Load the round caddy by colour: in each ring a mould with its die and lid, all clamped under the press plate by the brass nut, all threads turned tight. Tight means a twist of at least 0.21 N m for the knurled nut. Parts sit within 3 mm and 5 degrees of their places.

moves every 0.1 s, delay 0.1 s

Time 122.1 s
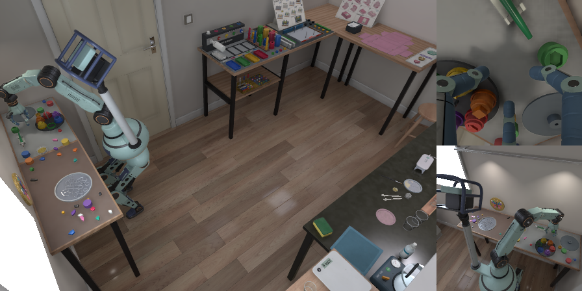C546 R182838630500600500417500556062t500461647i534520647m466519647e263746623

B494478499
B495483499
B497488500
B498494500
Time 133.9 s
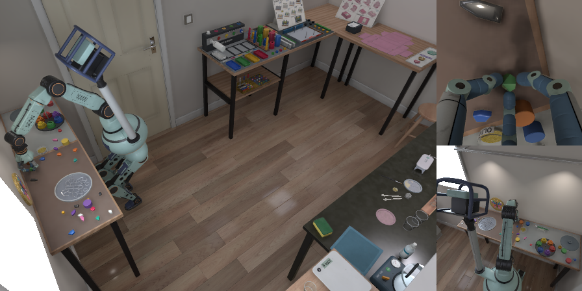C546 R228851538490599503404490527023t500482647i517510646m483510646e278746597

Rt500505500i496497500m504498500
Rt500502499i498498499m502498499
Rt500503498i496498497m504497497
hold
Ri496498498
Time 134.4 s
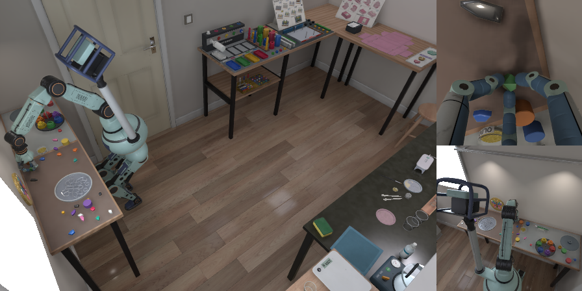C546 R228851538490599503404490527019t500484647i515509647m485509647e278746597

Rm503498499
hold
hold
R500492501500501500500
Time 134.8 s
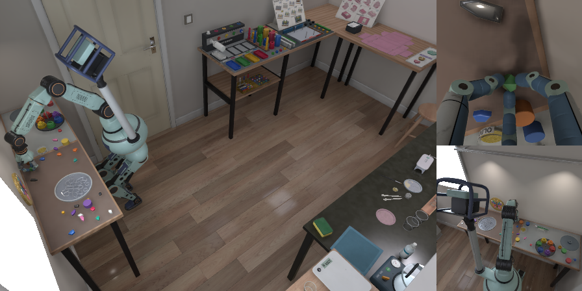C546 R228851538490599503404490527019t500484647i515509646m484509646e278746597

R500483503500503500500
R499477512499508500500
R498476523499513500500
R497481534499516500500
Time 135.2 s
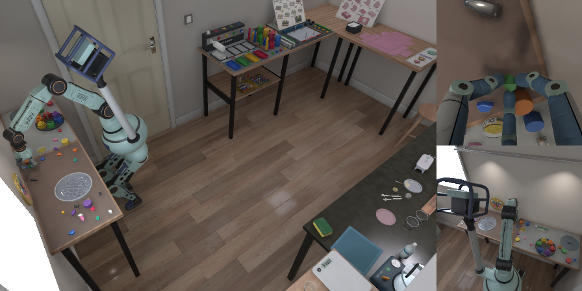C546 R227845540490599503406490533019t500484646i515509646m484509647e280743600

R497489541500517499500
R497495544501518498500
R497498545501518498500
R496498545501517498500
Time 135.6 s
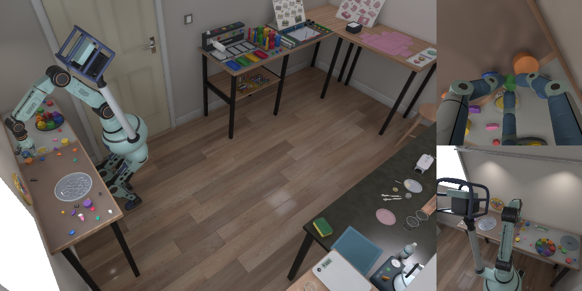C546 R226839557492600504417491556019t500484646i515509646m484509647e284737610

R496498545501518498500
R497498545502518499500
R497498545502517499500
R496498545502517499500
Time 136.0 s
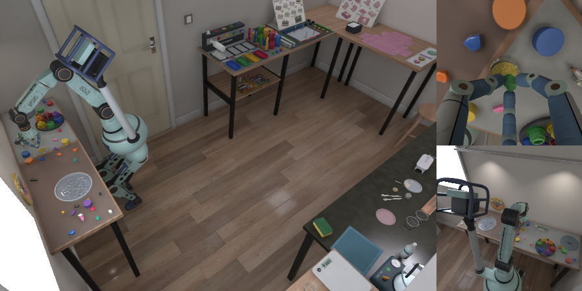C546 R225838576496600507435493575019t500484646i515509646m484509647e287733618

R496498545502518499500
R497499544502518499500
R497498544502517500500
R496498546502518501500
